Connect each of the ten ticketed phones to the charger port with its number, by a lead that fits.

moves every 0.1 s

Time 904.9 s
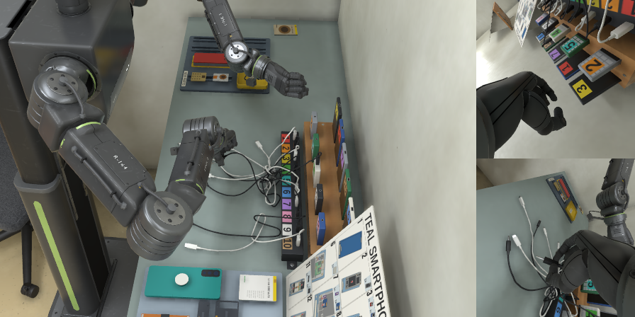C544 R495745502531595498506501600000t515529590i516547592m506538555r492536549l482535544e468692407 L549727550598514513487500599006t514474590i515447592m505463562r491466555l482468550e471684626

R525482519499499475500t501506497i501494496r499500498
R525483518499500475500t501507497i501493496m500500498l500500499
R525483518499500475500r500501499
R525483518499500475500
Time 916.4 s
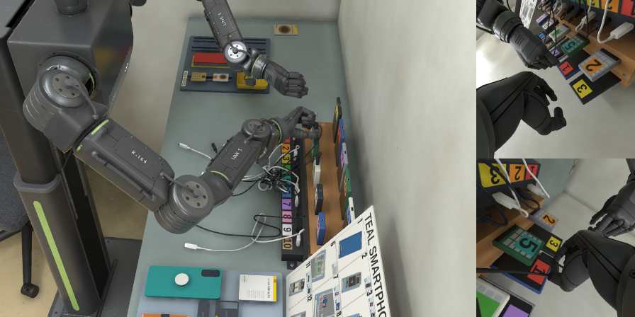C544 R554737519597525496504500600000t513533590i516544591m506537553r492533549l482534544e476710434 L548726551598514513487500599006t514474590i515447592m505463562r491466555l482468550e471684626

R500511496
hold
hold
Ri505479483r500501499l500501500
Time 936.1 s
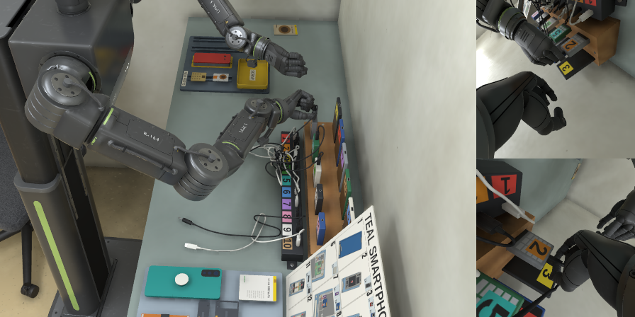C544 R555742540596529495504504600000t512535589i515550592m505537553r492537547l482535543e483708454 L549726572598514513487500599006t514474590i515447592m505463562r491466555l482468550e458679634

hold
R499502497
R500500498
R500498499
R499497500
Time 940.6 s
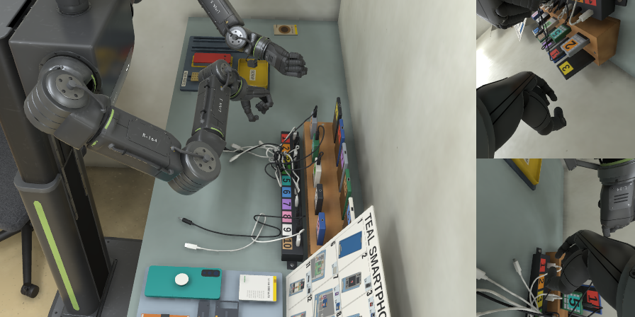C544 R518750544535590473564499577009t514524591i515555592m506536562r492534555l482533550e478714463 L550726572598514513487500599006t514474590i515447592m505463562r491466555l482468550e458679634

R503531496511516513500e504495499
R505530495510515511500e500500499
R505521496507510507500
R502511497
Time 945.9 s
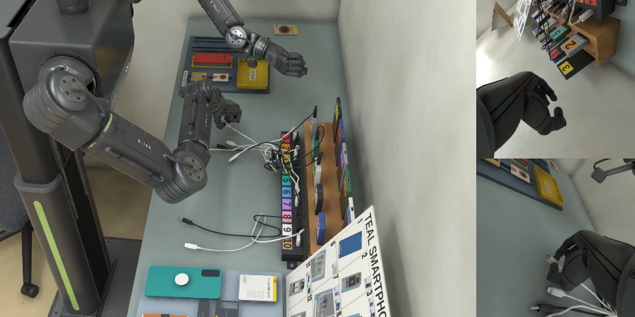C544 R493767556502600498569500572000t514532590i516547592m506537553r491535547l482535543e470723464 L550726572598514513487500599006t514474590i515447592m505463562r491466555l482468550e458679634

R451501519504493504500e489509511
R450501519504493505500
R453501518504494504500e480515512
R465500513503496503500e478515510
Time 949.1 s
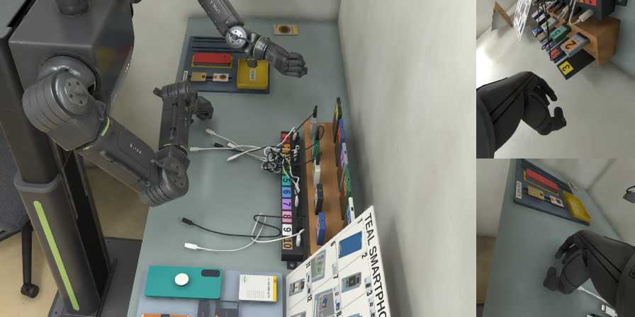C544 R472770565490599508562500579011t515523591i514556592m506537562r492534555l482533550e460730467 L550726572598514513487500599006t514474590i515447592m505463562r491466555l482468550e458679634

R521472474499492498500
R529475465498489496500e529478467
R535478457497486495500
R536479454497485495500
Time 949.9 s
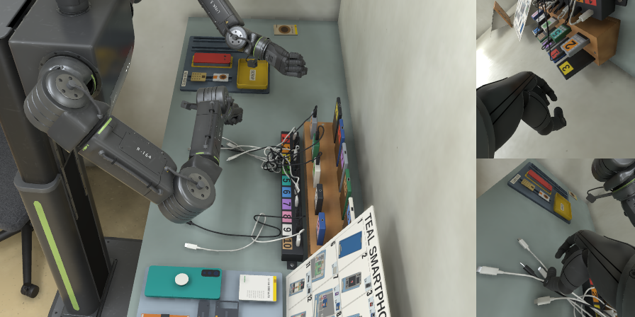C544 R493756541498600501538499593011t515523591i514556592m506537562r492534555l482533550e476715444 L550726572598514513487500599006t514474590i515447592m505463562r491466555l482468550e458679634

R524486469
R512492483499495499500
hold
R500499498
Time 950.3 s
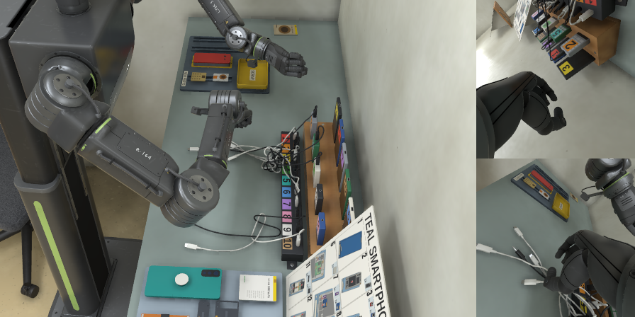C544 R499752533500600500530500595011t515523591i514556592m506537562r492534555l482533550e478709438 L550726572598514513487500599006t514474590i515447592m505463562r491466555l482468550e458679634

hold
hold
R499502499497499499500
R498505499494497499500
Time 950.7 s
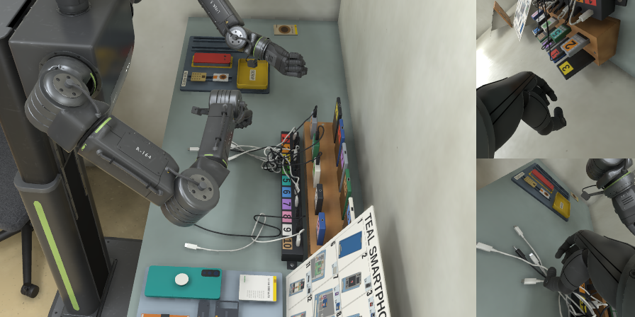C544 R500753533500600499530501596011t515523591i514556592m506537562r492534555l482533550e478709438 L550726572598514513487500599006t514474590i515447592m505463562r491466555l482468550e458679634

R497510499489494498500
R497513499485492498500i500499500
R497516499482491498500t500501500
R497517499480490498500
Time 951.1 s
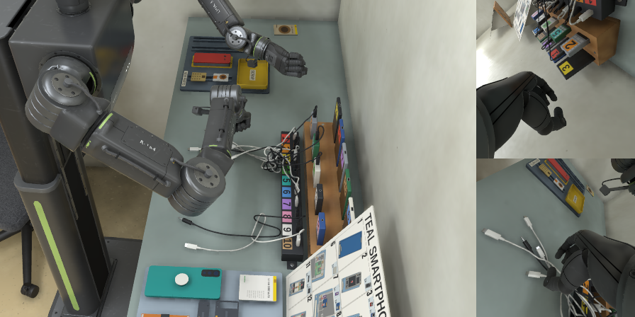C544 R499757532503598482521517596010t515524591i514555592m506537562r492534555l482533550e481707443 L550726572598514513487500599006t514474590i515447592m505463562r491466555l482468550e458679634

R497518498479490498500
R497518498479489497500e512488532
R497517498480490497500t500503498i501496498l500500499e512485531
R498517497483491497500t500501500i500499500l501500500e512483529
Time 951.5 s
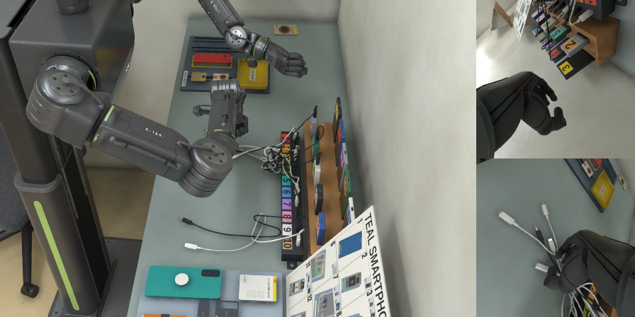C544 R499763531508592463512536593008t515525590i515554591m506537562r492534555l482533550e485703453 L550726572598514513487500599006t514474590i515447592m505463562r491466555l482468550e458679634

R500518495487494498500e507489521
R502519494492496499500e503496513
R504518493
R504515493
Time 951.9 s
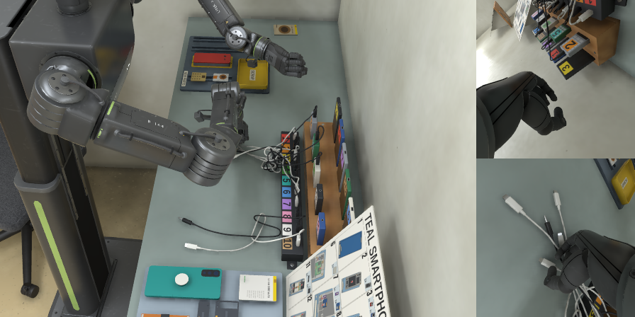C544 R500769529512587452507547588008t515525591i515554592m506537562r492534555l483533550e487701458 L550726572598514513487500599006t514474590i515447592m505463562r491466555l482468550e458679634

R503511494
R503508495
hold
hold
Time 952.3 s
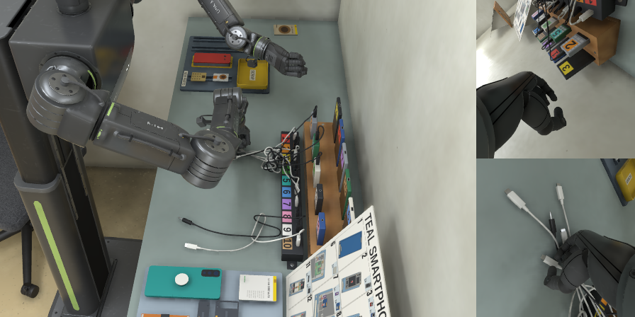C544 R501772528513587453507547588008t515525591i515553591m506537562r492534555l483533550e486702458 L549726572598514513487500599006t514474590i515447592m505463562r491466555l482468550e458679634

hold
Ri500501500
hold
hold
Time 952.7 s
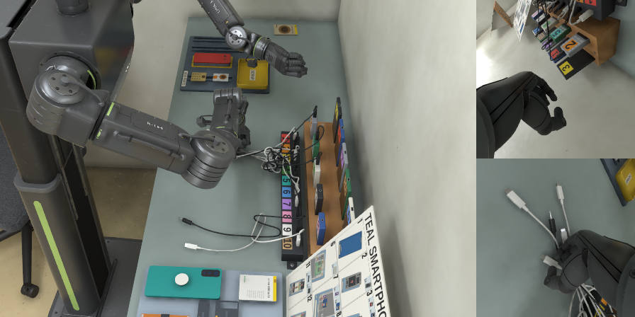C544 R501772528513587453507547588007t515525591i515553591m506537562r492534555l483533550e486702457 L550726572598514513487500599006t514474590i515447592m505463562r491466555l482468550e458679634

hold
hold
R499499498
R499498498i499502501
R500498494499498500500
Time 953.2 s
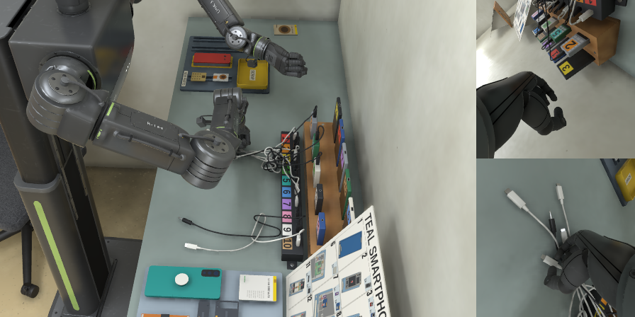C544 R501772528513587453507547588008t515525591i515554591m506537562r492534555l483533550e486702457 L550726572598514513487500599006t514474590i515447592m505463562r491466555l482468550e458679634

R500498491499495500500
R501499488500493500500
R501500487500493500500
R501502489500495500500i500499500
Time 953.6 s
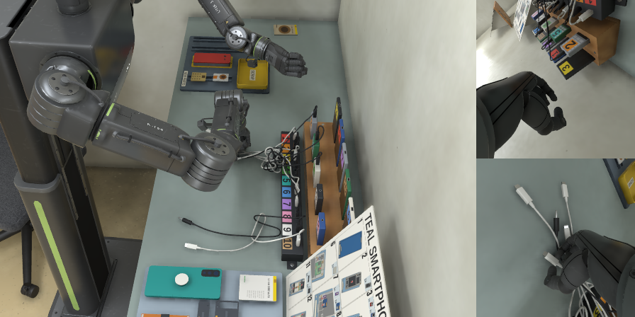C544 R502771525516587453501547588009t515525591i514556592m506537562r492534555l483533550e486701454 L550726572598514513487500599006t514474590i515447592m505463562r491466555l482468550e458679634

R500503493
R499503497
R499503499i500499500
Ri500499500 L499499499
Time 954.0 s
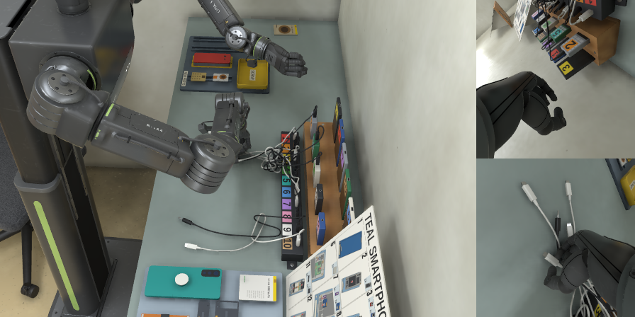C544 R502772524517587454499547588008t515525591i514555592m506537562r492534555l483533550e486701453 L549726572598514513487500599006t514474590i515447592m505463562r491466555l482468550e458679634

Ri500499500
hold
hold
R499502498501501502500
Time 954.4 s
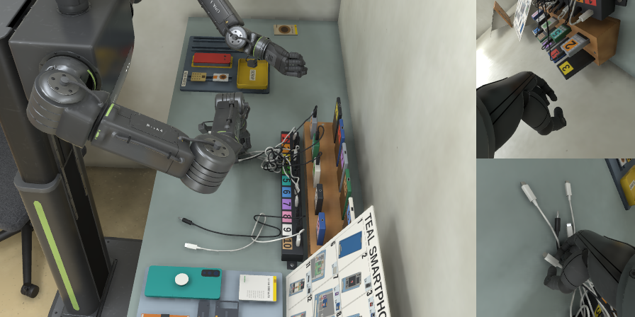C544 R502772524517587454499546589008t515525591i515554592m506537562r492534555l483533550e486701453 L549726572598514513487500599006t514474590i515447592m505463562r491466555l482468550e458679634

R499502498502501504500
R500502498503502505500
R500502499503502506500
R500502499504503506500
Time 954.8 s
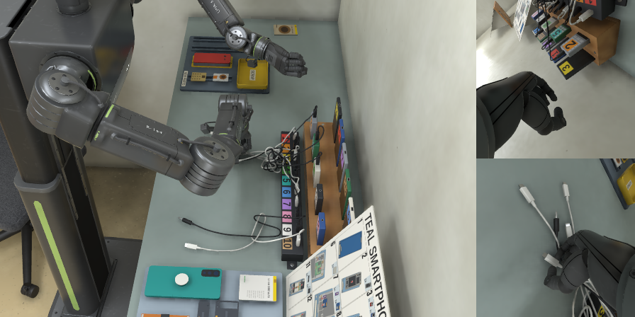C544 R502772524512589457499544590008t515525591i515553591m506537562r492534555l483533550e486702452 L550726572598514513487500599006t514474590i515447592m505463562r491466555l482468550e458679634

R500502499504503506500
R500502499504503506500
R500502499504502506500
R501501500504502506500i500502501
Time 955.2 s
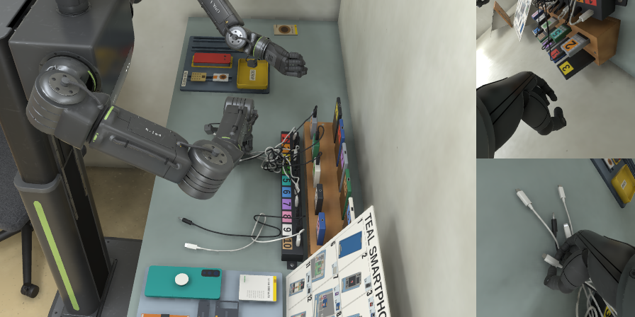C544 R502773525505592460498540592007t515525591i515553591m506537562r492534555l483533550e485703451 L549726572598514513487500599006t514474590i515447592m505463562r491466555l482468550e458679634

R501501500504502505500
R500501500502502504500i499503501
hold
hold
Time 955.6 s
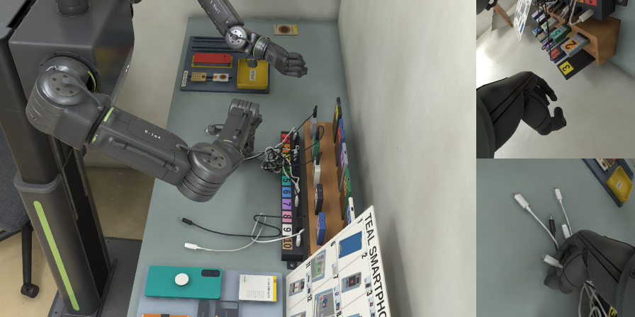C544 R502773525499593464498536593007t515525591i515552591m506537562r492534555l483533550e485704450 L549726572598514513487500599006t514474590i515447592m505463562r491466555l482468550e458679634

Ri499504501
hold
hold
Ri499504502
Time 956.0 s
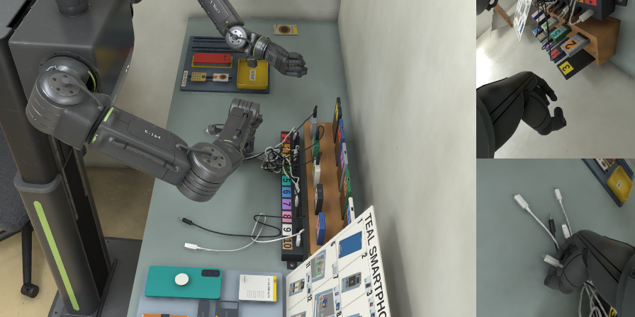C544 R502773525498593464498536593007t515525591i515553591m506537562r492534555l483533550e485704450 L549726572598514513487500599006t514474590i515447592m505463562r491466555l482468550e458679634

hold
Ri499504502
R499501500498500501500
R499501500496500501500i499504501
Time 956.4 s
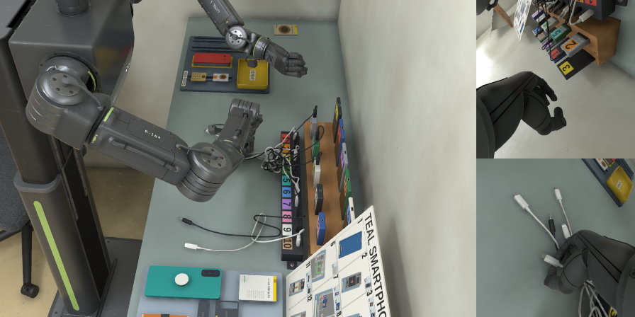C544 R502773525498593464498536593007t515525591i515553592m506537562r492534555l483533550e485704451 L549726572598514513487500599006t514474590i515447592m505463562r491466555l482468550e458679634

R500501500495500502500
hold
R499502500497500501500i499505502
hold
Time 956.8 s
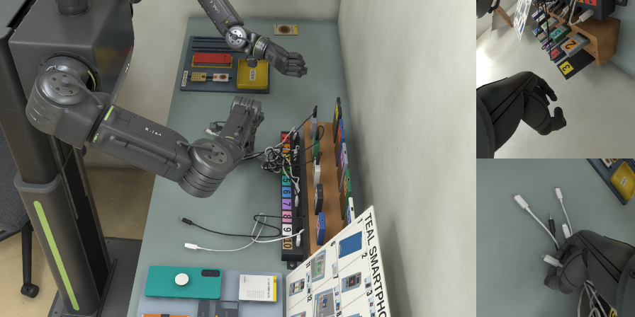C544 R502773525497592460497540592007t515525591i515553591m506537562r492534555l483533550e485704453 L549726572598514513487500599006t514474590i515447592m505463562r491466555l482468550e458679634

hold
Rt500505500i500497501
Ri501496501
hold
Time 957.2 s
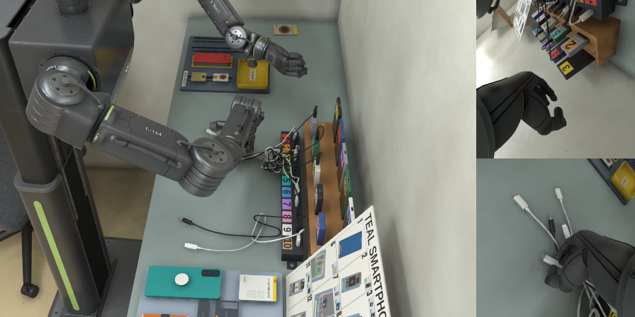C544 R502773525497591460497540591005t515527591i515552592m506537562r492534555l483533550e485703453 L549726572598514513487500599006t514474590i515447592m505463562r491466555l482468550e458679634

R499502498t500503500i501495500
Ri501495500
Rt500500499i500497499
Rt500504497i501494497m500500498r500500498l500500498
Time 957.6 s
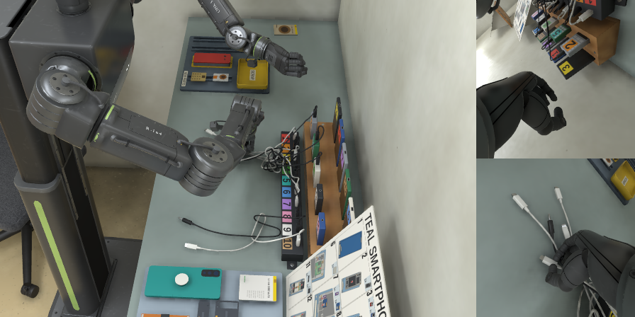C544 R502773525497591459497540591001t515529591i516548593m506537562r492534555l483533550e485704453 L549726572598514513487500599006t514474590i515447592m505463562r491466555l482468550e458679634

Rt500506496i501493496m500500497
Ri501494497r500500497
Rm500500497l501500498
Rm500500497r500500498
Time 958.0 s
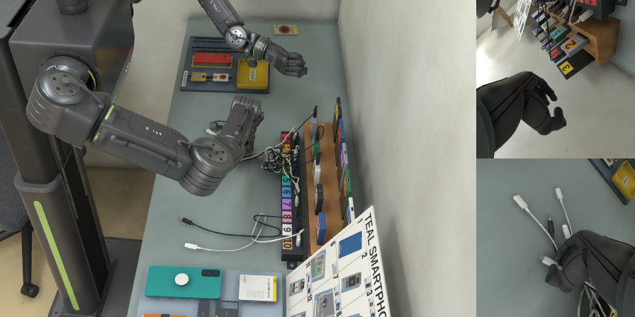C544 R502773525497591459497541591001t515529591i515548592m506537559r492534553l482533548e485704453 L549726572598514513487500599006t514474590i515447592m505463562r491466555l482468550e458679634

Rr500500498l501500498
Rm500500497r500500498l500500498
hold
R499501498t500508496i501493496m500500498r500500498l500500498
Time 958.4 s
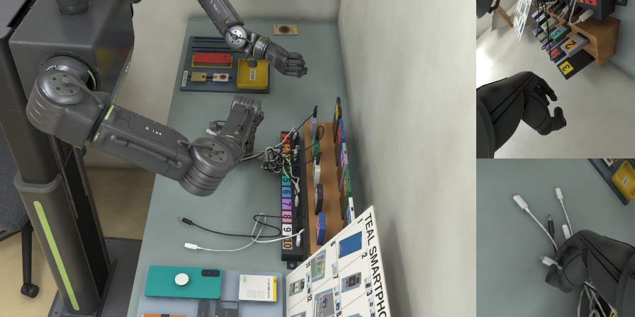C544 R502773525497591459497541591001t515529591i515548592m506537555r492533550l482533546e485704453 L549726572598514513487500599006t514474590i515447592m505463562r491466555l482468550e458679634

R498498498501501500500t501512494i502489494m500501498r500501498l500501499
R496495497502501501500t501513493i502488493l500501499
R493492497504501502500i503487493l500501499
R490490498505501502500t502514492i502487492r500501499
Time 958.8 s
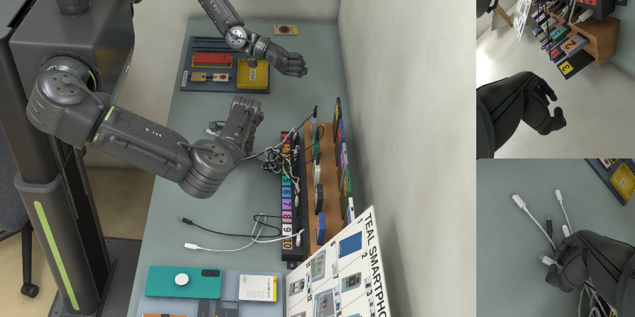C544 R501772525496592461497539592001t515529591i517548592m506538553r492534549l482534544e485704452 L550726572598514513487500599006t514474590i515447592m505463562r491466555l482468550e458679634

R490490498506501502500i501486491l500501499
R490492498505501502500
R489494497506501503500t501513493i503488492r499501499l500501499
R487495497506502504500t500509496i501492495m500500499
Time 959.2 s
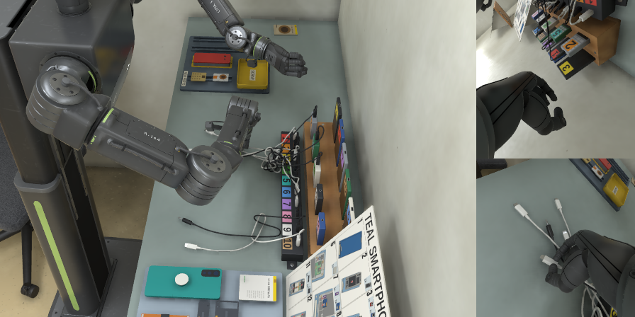C544 R498769524493594467497533594001t515529591i515548592m506538553r492535548l482535543e484704447 L549726572598514513487500599006t514474590i515447592m505463562r491466555l482468550e458679634

R483496496509502506500t500507497i501493496
R477496494511503508500r500501499
R471496493514503510500e486509473
R467496492515503511500
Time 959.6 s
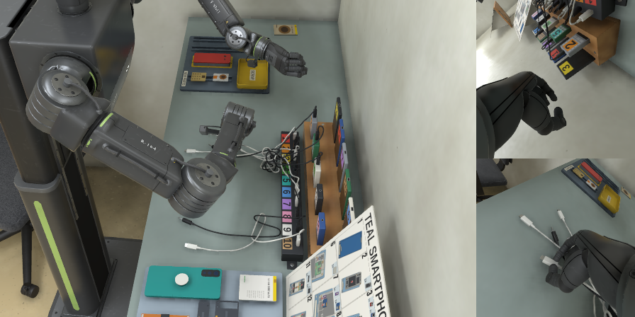C544 R491768523485596478498522598001t515529591i515548592m506538552r491536547l482535543e481706440 L550726572598514513487500599006t514474590i515447592m505463562r491466555l482468550e458679634

R465497493514503511500t501508496i502492496
R463498494513503510500t501509495i502492495
R461498495512503508500
R460499495511502507500
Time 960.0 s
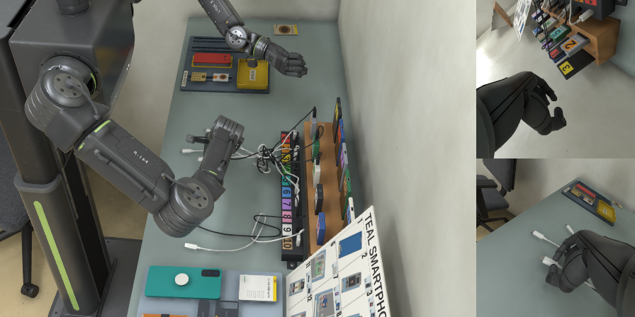C544 R480767522473596494500507600001t515529591i516548592m506538552r491536547l482535543e475710431 L550726572598514513487500599006t514474590i515447592m505463562r491466555l482468550e458679634

R469499496t501510495i501491495
R481500497504501503500t502511494i501490494
R492500499t502512494i502488493
R497500500t502514493i502487492
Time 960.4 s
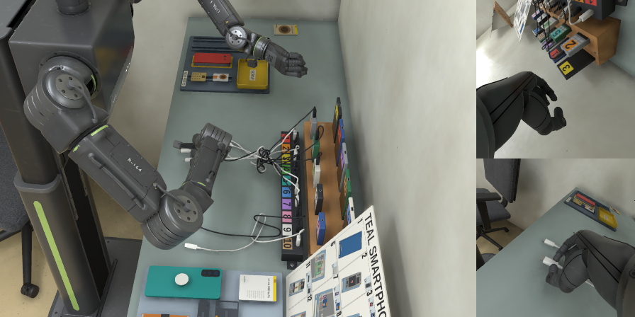C544 R472767521469595500501500600001t514529591i515548592m506538552r491536547l482535543e470713427 L550726572598514513487500599006t514474590i515447592m505463562r491466555l482468550e458679634

Rt502515491i503486491
hold
hold
hold
